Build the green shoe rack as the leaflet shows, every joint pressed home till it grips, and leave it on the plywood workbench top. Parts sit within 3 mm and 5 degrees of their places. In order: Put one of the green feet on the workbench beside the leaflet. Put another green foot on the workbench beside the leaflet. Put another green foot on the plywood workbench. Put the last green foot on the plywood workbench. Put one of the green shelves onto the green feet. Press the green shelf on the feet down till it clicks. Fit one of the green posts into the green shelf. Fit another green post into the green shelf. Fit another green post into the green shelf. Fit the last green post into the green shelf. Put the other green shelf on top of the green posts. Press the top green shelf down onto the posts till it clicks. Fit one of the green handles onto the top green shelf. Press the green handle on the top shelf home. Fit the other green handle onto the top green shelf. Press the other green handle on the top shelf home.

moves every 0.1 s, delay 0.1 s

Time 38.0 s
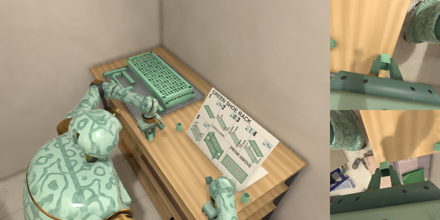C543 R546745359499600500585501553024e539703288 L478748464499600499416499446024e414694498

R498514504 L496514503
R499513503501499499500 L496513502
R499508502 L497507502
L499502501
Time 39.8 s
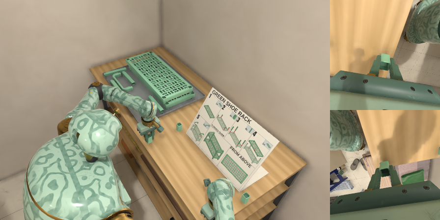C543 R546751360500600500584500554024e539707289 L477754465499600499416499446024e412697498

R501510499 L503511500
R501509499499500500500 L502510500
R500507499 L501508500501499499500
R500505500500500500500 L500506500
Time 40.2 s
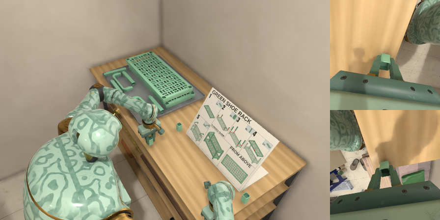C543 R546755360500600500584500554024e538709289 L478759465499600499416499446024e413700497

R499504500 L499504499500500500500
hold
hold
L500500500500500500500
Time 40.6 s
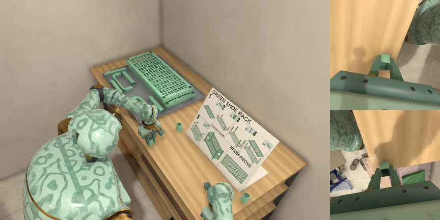C543 R546757360500600500584500554024e538710289 L478760465500600500416500445024e413700497

hold
hold
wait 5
R500500499500500500512 L500500500500500500512
hold
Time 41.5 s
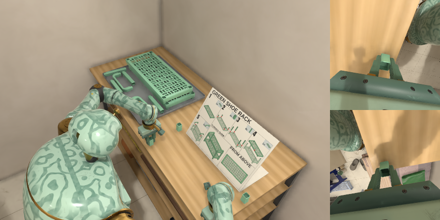C543 R546757360500600500584500554024e538710289 L478760465500600500416500445027e413700497

hold
R500500500
hold
R500498500 L499499499
R500496500
R500492499 L499495499
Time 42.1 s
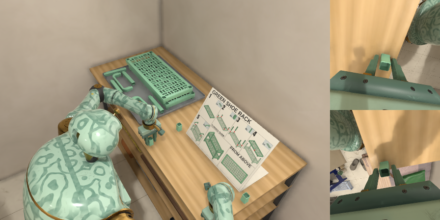C543 R546757360500600500584501554036e538710289 L478760465500600500416500445036e413700497

R499489499 L499488500500501501500
R499485499 L499480501
R500481500 L500475501
R503477501 L506472506
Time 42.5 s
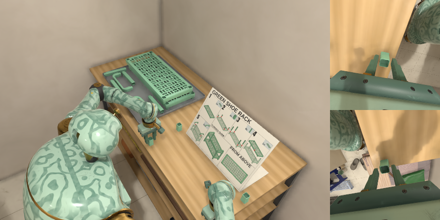C543 R546752360500600500584500554036e538707288 L478755465500600500416500446036e413698498

R506474503500500500534 L515473514500500500534
R514475508 L525477524
R525479514500501500500 L533481532
R533483518500502500500 L538484537500501500500
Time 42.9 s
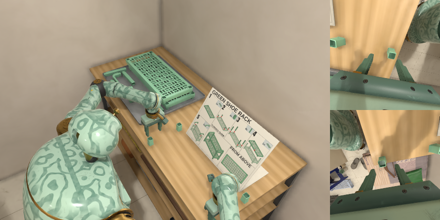C543 R549742361500600500584500554069e541701291 L484744471499600500416499446070e416692498

R535487520 L539486539
R530491517 L540486539501501499500
R521494512500501499500 L540485539
R511497506 L539486538
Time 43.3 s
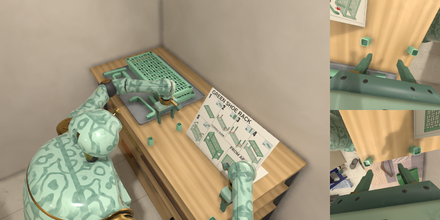C543 R563736369499600500585501552070e544699302 L501738487499600499415499447070e429690494

R504499502 L536487536
L529489529501501499500
L520492520
L511496511
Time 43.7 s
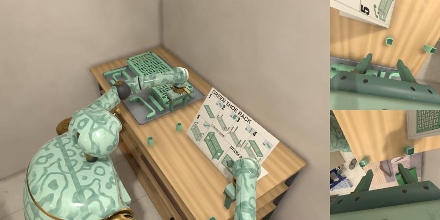C543 R566735371500600500586500552070e545698304 L516732502499600499415498448070e447687486

hold
hold
hold
hold
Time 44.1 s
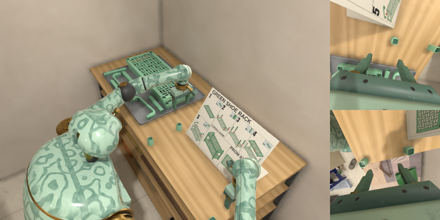C543 R566735371500600500586500552070e545698304 L519731505499600499415499448070e451686483

B501504500
B501510500
B502516500
B503523500
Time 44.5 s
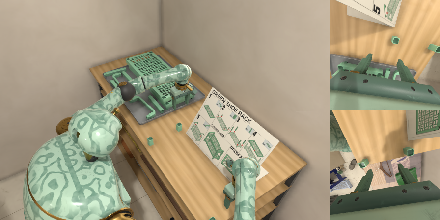C543 R566736372500600500586500552070e544698306 L519731506499600500415500448070e450687485

B504529500
B505535500
R499499500 B505541500
B506547500
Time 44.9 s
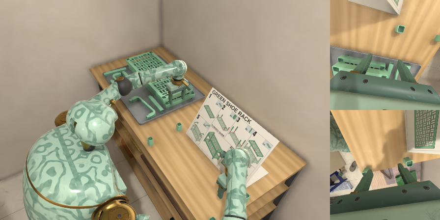C543 R561736384500600500586500552070e539698317 L513731518499600500415500448070e445687496

B507552500
B508556500
B508560500
B508564500
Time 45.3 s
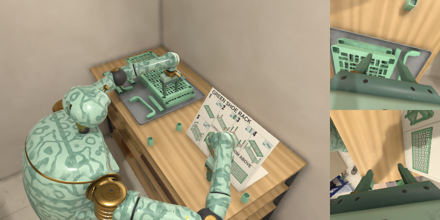C543 R551735404500600500586500552070e530698337 L504732538500600500415500448070e436687516

B509567500
B509570500
B509572500
B510573500
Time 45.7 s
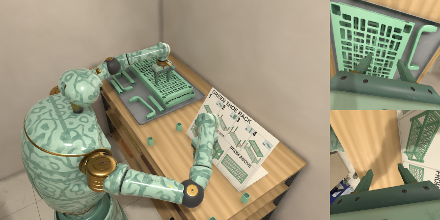C543 R539735430500600500586500552070e518698363 L492732564500600500415500448070e423687542

B510573500
B510573500
B510572500
B509571500
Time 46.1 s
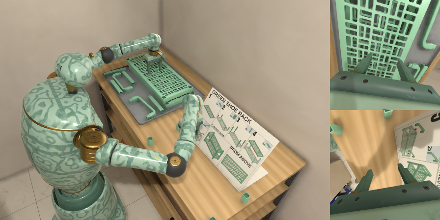C543 R526735459500600500586500552070e504698392 L479732593500600500415500448070e410687571

B509570500
B509567500
B508564500
B508560500
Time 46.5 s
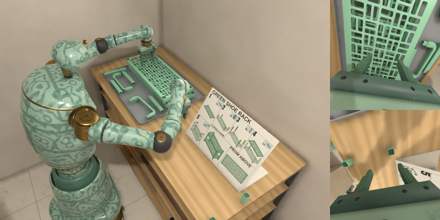C543 R513735487500600500586500552070e492698419 L466732621500600500415500448070e398687599

B508556500
B507552500
B506547500
B505541500
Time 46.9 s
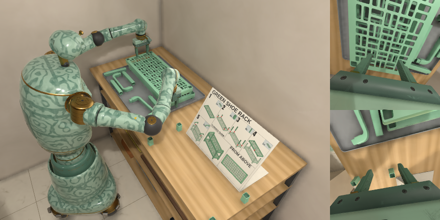C543 R503735509500600500586500552070e482698442 L456732643500600500415500448070e387687621

B505535500
B504529500
B503523500
B502516500
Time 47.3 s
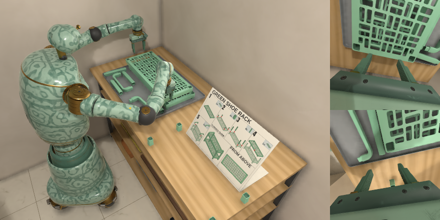C543 R497735523500600500586500552070e475698456 L450732657500600500415500448070e381687635

B501510500
hold
hold
hold
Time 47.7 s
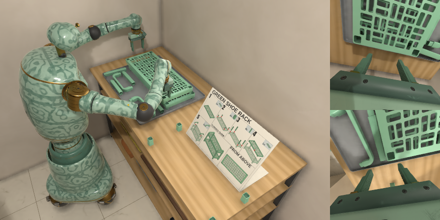C543 R494735528500600500586500552070e473698461 L447732662500600500415500448070e379687640

hold
hold
R506499504 L499509499
R515499509 L498516497500499499500
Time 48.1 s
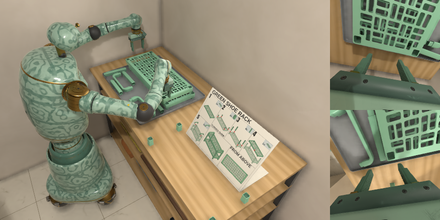C543 R494735528500600500586500552070e473698461 L447732662500600500415500448070e379687640

R527499517 L498513498
R537499523 L499504500
R543498526
R541499525
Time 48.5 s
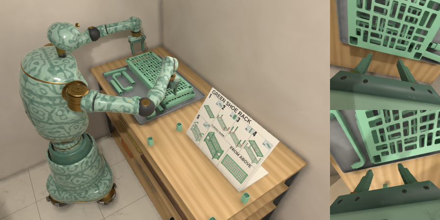C543 R505735534499600500586501552070e474698471 L447736661500600500415500447070e377689641

R531499519
R520499512
R510499506
R503499502
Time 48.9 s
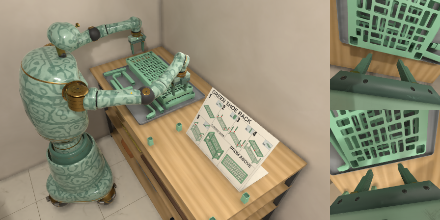C543 R519735542499600499585502552070e473696489 L447736661500600500415500447070e377689641

hold
hold
hold
hold
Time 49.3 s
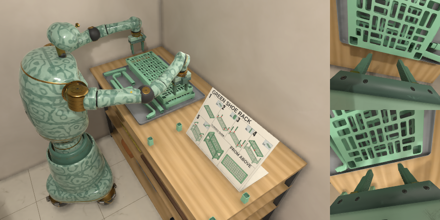C543 R520735543500600500586500552070e473696490 L447736661500600500415500447070e377689641

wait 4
R499499500
hold
hold
R499502500 L499501499
R499505500 L499504499
R498509500500499499500 L499507499
R498512500 L499509499
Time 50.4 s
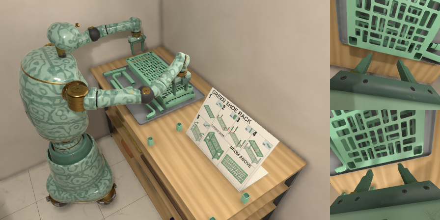C543 R520736543500600500586500552070e473697490 L447737661500600500415500447070e377690641

R498515500 L499511499
R499515500 L500512499
R499512500 L500512499
R499508500 L500511499
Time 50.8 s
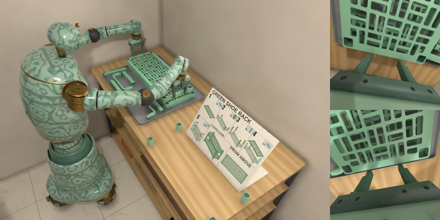C543 R519743543501600500585500553070e473700489 L447742661500600500415500447070e377693641

R499504500 L500508499
L500506499
hold
hold
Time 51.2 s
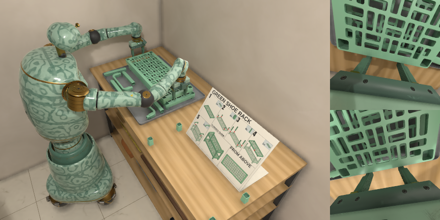C543 R519745544501600500585500553070e472702489 L447746660500600500415500447070e377695641

hold
hold
hold
L499499500
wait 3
R500499502 L500499498
R498499504 L502499496
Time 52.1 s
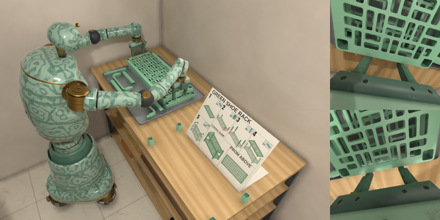C543 R519745543501600500585500553070e472702489 L447746660500600500415500447070e376695641

R496499506 L503499495
R494500507 L504499492
R494500509 L505499491
R493500510 L506499490
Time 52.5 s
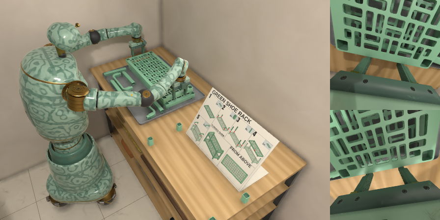C543 R519745544501600499585500552070e472702490 L447746660500600501415500448070e377695641

hold
hold
R492497509 L506497489
R492494509 L506495489
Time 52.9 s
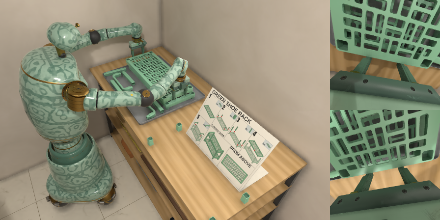C543 R519745544502600498585500552070e472702490 L447746660499600501415500448070e377695641

R492489509 L506489489
R491484508 L505484488
R489478506 L502478485
R487473502 L499472482
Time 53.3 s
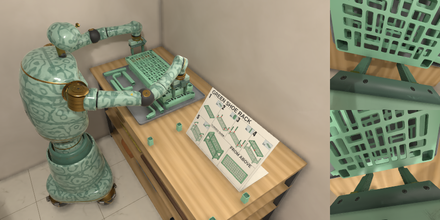C543 R518740543502600498585500552070e473700489 L447742660499600502415500448070e377693641

R484468499 L495467478
R482465496 L493465476
R481463495 L491464475498499499500
R481463494 L491463475
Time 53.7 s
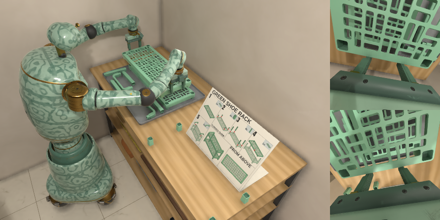C543 R515727538502600498585499552070e474694483 L442729655500600502415501447070e372687645

R481464493501499502500 L491463474
R481464493 L490464474
R482467495e498471488 L491467476497499499500
R500501501500500500500e500501501 L499500500500500500500
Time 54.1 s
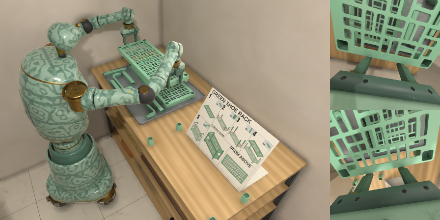C543 R510712532502600498585499552070e475684475 L438716649500600502415501447070e367679647

R505514505
hold
hold
hold
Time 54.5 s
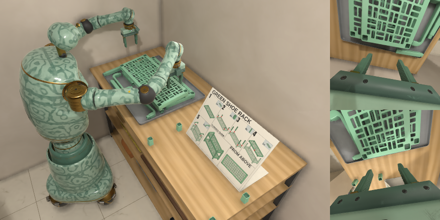C543 R511715533503600498585499553070e475684475 L438716649500600502415501447070e367679647

hold
hold
B499499500
B491495500
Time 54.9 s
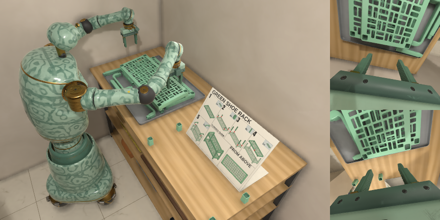C543 R510715533502600498585499553070e475684475 L437716649500600502415501447070e366679647

B478488500
B466481501
B460475505
B459471508
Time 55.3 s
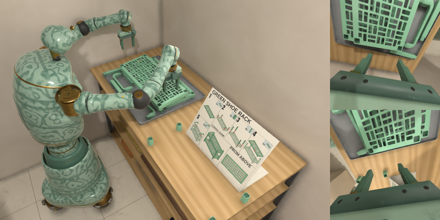C543 R504714522502600498585499552070e469684466 L431716639500600502415501448070e362679639

B465478501
B476487499
B489496498
hold
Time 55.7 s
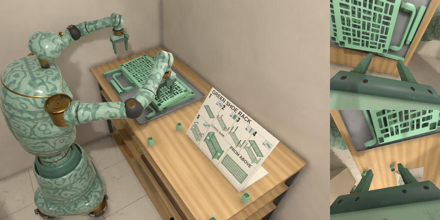C543 R497714510503600498585499553070e463684453 L424716625500600503416501446070e353679623

hold
hold
hold
hold
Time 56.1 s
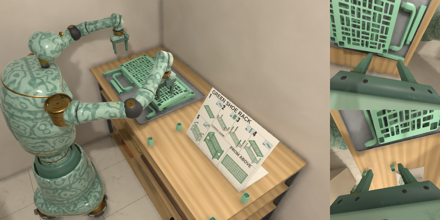C543 R497715510502600498585499553070e462684452 L424716626500600502415501447070e353679623

hold
hold
hold
R501503503 L501503503
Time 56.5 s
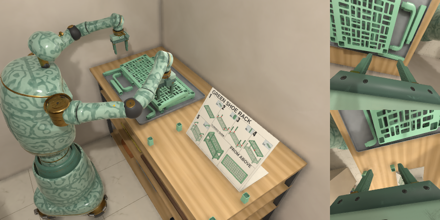C543 R497715510502600498585499553070e462684452 L424716626500600502415501447070e353679623

R505509508501500499500 L504509508501500499500
R509517516502499498500 L507517516501500498500
R513523522503499498500 L510523522501499497500
R515528527503499498500 L513528527501499496500
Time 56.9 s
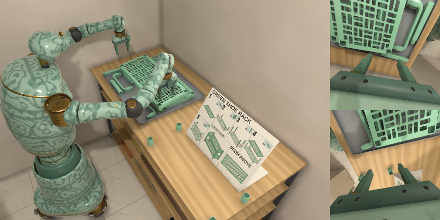C543 R500720515504600500584497554070e462688456 L426721631502600503415503447070e354682623

R517531529503499497500 L515531529502499496500
R517530528503499496500 L514530528502499496500
R515527525503500496500 L512526525502500496500
R510519518503500497500 L508519518502500497500
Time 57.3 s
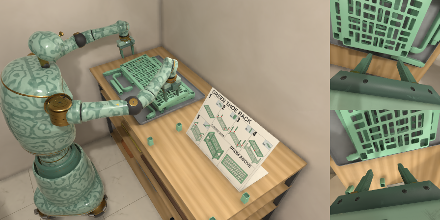C543 R508733527507600504584492554070e460695469 L432734642506600504416508446070e359690621

R506511512 L505512512
R503505505 L502505505
L500501502501500499500
hold
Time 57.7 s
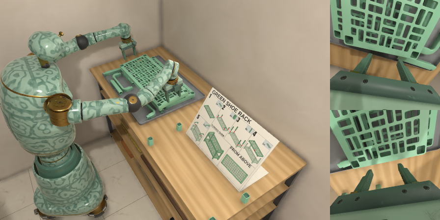C543 R510738531508599506583490554070e458697475 L434739647508600506417510446070e362693618

hold
R500499500
hold
hold
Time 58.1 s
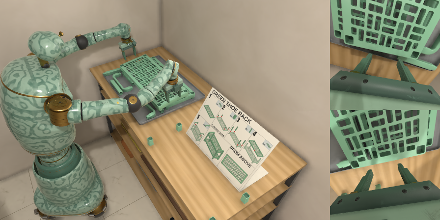C543 R510738531509599506583490554070e458697475 L434739647509599506417510446070e361693619

hold
R499501499 L500501499
R500504499 L501505499500499499500
R500507499 L501509499
R500509500501500500500 L501512500499500499500
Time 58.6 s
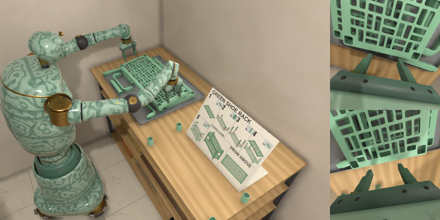C543 R510739531509599506583490554070e458698475 L435741647509599506417511445070e361693619

R500510500 L501514499
R500511500 L500514498
R499512500 L500512499
R499512500 L500509500
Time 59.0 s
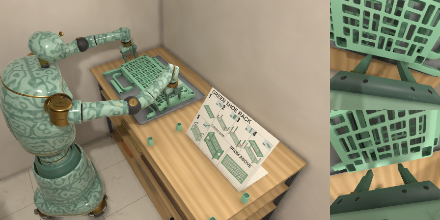C543 R510744531509599506583489554070e458700474 L435747646510599505417511445070e361697619

R499509500
R499506500
R499502500
hold
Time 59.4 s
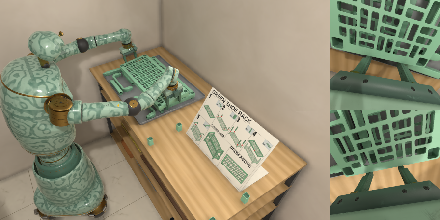C543 R510748531509599506583489554070e457703474 L435749646510599505417511445070e361698618

hold
hold
R500500501 L501500499
R498500504 L502500496
R496500506 L503500494
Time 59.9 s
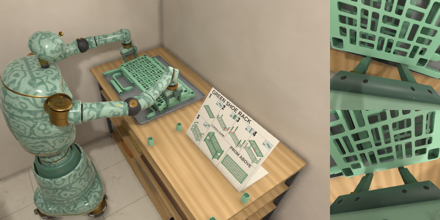C543 R510748532509599506583489554070e457703475 L435749646510599505417511445070e362698618

R494499507 L505499492
R493499508501500500500 L506499491
R493499509 L507499490
R493499510
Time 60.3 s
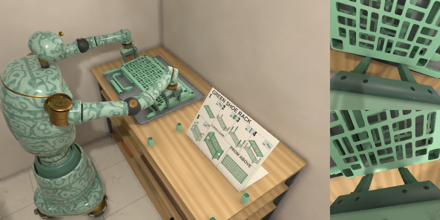C543 R510748532510599505584489554070e457703475 L435749646509599507417511446070e362698618

hold
hold
R492497510 L506496489
R492494510 L506494489
R492489509 L506489488
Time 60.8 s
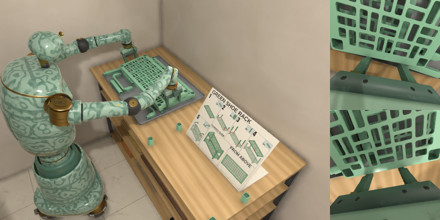C543 R510748532510599505583489554070e457703475 L435749646508599507417511446070e362698618

R492484507 L506484487
R489480504502500501500 L503479484498499499500
R487476500501500502500 L500476480
R484473495 L498474476497499500500
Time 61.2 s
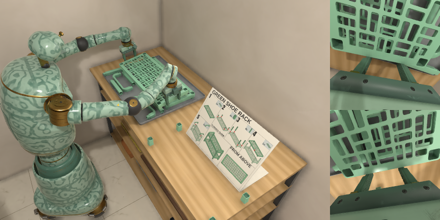C543 R509743530510599504584489554070e458701473 L434743645508599507417511446070e361696619

R482472491501500503500 L496472473496500500500
R481473490501500504500 L495471471496500500500
R480473489 L494472471497500501500
R480472489501500503500 L494472471497500501500
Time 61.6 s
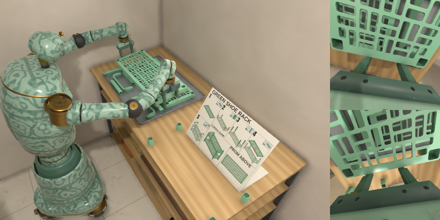C543 R505732524508600503584492554070e460698465 L430733638506600505416508446070e356691622

R480472488500500504500 L493471470496500501500
R480472488500500504500 L493472470
R481472488500500504500 L493472471496500501500
R481472488 L493472471
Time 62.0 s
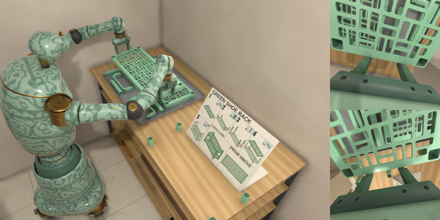C543 R500721515506600502584494554070e462691455 L426722630504600504416505446070e353684624

R481473488500500504500e498473481 L492472471496500501500
R481475489 L493474473
R483478492500500503500 L495478476497499501500
R486484496e497481492 L497484480
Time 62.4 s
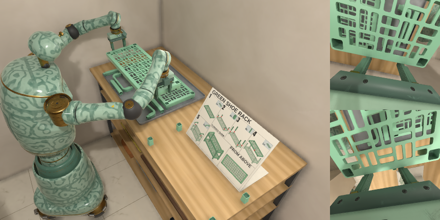C543 R495710507503600500585497553070e461681447 L421711622501600502416502446070e350676624

R489489501501500503500 L499489484497499500500
R491494504
L503497490
hold
